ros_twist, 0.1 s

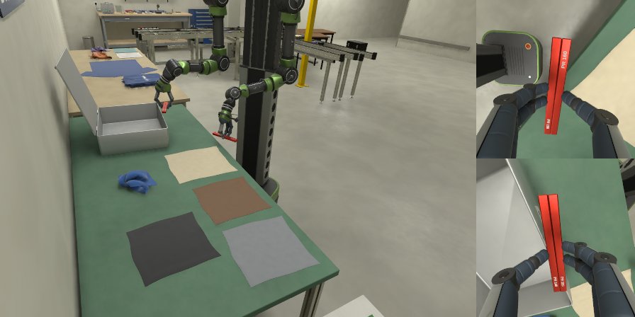R 422 -358 172, 0 1 -100, -58 82 1, 18, tips 0 -18 145, 12 17 146, -12 17 146. L 386 42 73, 0 0 -100, 100 -3 0, 18, tips 0 17 145, 12 -18 146, -12 -18 146. Base. Camera 1678 815 817, -76 -40 -51, -49 87 4

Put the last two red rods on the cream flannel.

right_twist: {linear: {x: 0.004, y: 0.002, z: -0.001}, angular: {x: 0.00, y: 0.00, z: 0.00}}
right_gripper: {position: 0.003}
right_thumb: {thumb_x: 0.000, thumb_y: 0.000, thumb_z: 0.000}
right_index: {index_x: 0.000, index_y: 0.000, index_z: 0.000}
right_middle: {middle_x: 0.000, middle_y: 0.000, middle_z: 0.000}
left_twist: {linear: {x: 0.000, y: 0.000, z: 0.000}, angular: {x: 0.00, y: 0.00, z: 0.00}}
left_gripper: {position: 0.003}
left_thumb: {thumb_x: 0.000, thumb_y: 0.000, thumb_z: 0.000}
left_index: {index_x: 0.000, index_y: 0.000, index_z: 0.000}
left_middle: {middle_x: 0.000, middle_y: 0.000, middle_z: 0.000}
cmd_vel: {linear: {x: 0.012, y: 0.032}, angular: {z: -0.06}}
